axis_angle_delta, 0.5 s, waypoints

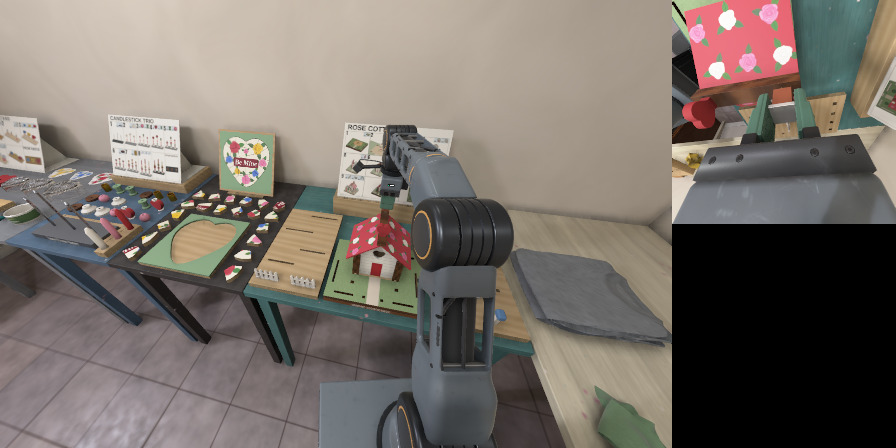R 574 -13 232, 0 1 -100, 97 -26 0, 26. Base. Camera 24 163 630, 75 -3 -66, -4 -100 0

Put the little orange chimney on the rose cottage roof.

position: 0.0 0.0 -1.0; rotation: -0.68 -0.21 -0.71 0.6; gripper: 4.0
base: 0.0 0.0 0.0
